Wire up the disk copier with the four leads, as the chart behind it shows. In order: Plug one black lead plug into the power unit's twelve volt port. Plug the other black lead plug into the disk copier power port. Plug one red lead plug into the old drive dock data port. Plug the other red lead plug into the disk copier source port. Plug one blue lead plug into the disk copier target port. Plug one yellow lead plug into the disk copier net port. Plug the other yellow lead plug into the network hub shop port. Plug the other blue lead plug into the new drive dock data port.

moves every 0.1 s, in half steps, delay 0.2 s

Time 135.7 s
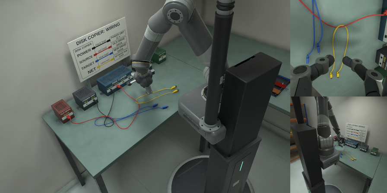C542 R486735530509594534460472587018t500478676i530623659m500519678r470624657e521590470

R546546463484516465500
R534540475486512472500
R522528486491508484500
hold
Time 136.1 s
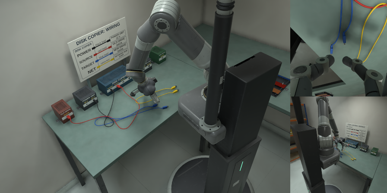C542 R498745520539590521468492594018t500478676i530623659m500519678r470624657e508600473

hold
R500498500500500500500
R499502502501500498500
R503520503504500489500
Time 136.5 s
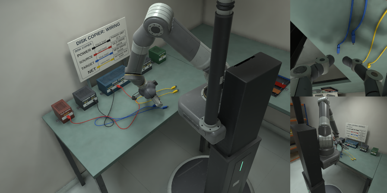C542 R500747519543588518469496595018t500478676i530623659m500519678r470624657e506601473

R509540505508502477500
R513552506510502470500
R512554508510502470500
R513544506506502481500
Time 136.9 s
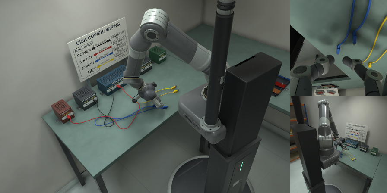C542 R501753520553582521470496595018t500478676i530623659m500519678r470624657e495613471

R511528504503502492500
R508516501
R504512501
hold
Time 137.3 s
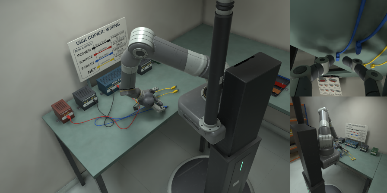C542 R504761521564574523471496596018t500478676i530623659m500519678r470624657e488623470

Rt500503500i500502498m500499501
Rt500505500m500496500
Rm500495500
Rt500505500m500495500
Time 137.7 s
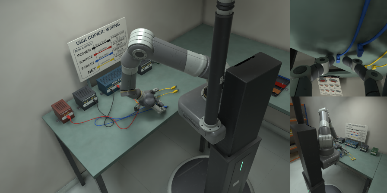C542 R504762521564574522471496596017t500479676i530622659m500519678r470624657e488623471

Rt500506500m500495500
Rm500495500
Rt500501500m500499500
R501504503t500504498i500502498m500493497r500498502
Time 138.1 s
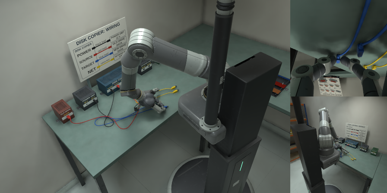C542 R504762521564574522471496596007t500483676i530622660m500513678r470624657e488623471

Rt500509496i500498501m500486494r500495504
Rt500513494i500494504m500481491r500493506
Ri500493505r500492506
Ri500495504r500492506
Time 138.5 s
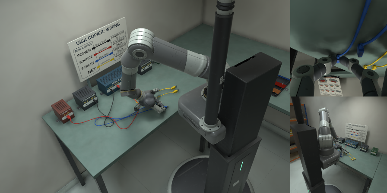C542 R504762521564574522471496596004t500484676i530616664m500511678r470620660e488623471

Rt500512495i500495503r500492506
Ri500496503r500492505
Ri500495503r500492505
Ri500493505r500492505
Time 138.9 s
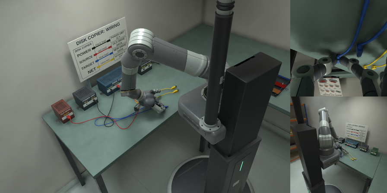C542 R504762521563574523471495596003t500485675i530613667m500511678r470610668e488623470

R502484501i500494504r500492505
R500462500r500492504
R497448503498496506500t500511496i500498501m500483493r500492504
R489444509496494513500t500507498i500502499m500489496r500493503
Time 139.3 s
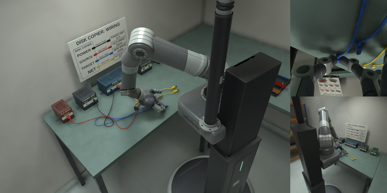C542 R504758522563574523471495596003t500485675i530606672m500511678r470600674e490620470

R471438522492488525500t500505498m500492497r500496502
R454430537490482535500
R445432543496476543500t500507498m500490496
R442440546500474549500t500508497m500488495r500501500
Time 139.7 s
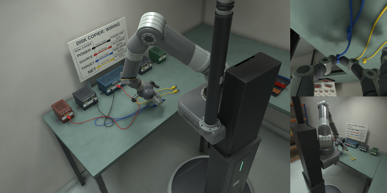C542 R497745526546585524463494593004t500484676i530606672m500512678r470594676e504603473

R444450547506474551500t500510496m500486494
R446462547508474551500t500511496m500484493
R451474545508474551500t500512495m500482492
R456482544508474551500t500512495m500481491r500499500
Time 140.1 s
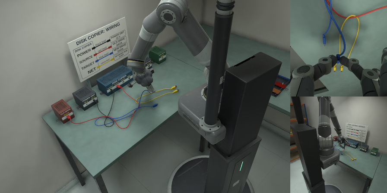C542 R484734536507595532450475583004t500485676i530606671m500512678r470595676e524589477

R460490543508474551500
R465498541509474549500
R470504538508474545500e496510556
R473508537505476542500e479520563
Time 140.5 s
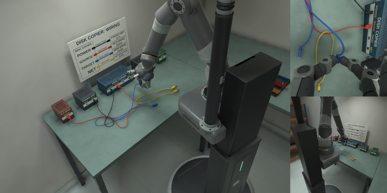C542 R474731546466587534449452571003t500485676i530606671m500512678r470594676e531586485

R476514534504476539500e463532572
R478518533504476537500e455544582
R478522533506476538500e454558592
R480528535506474538500e453574607
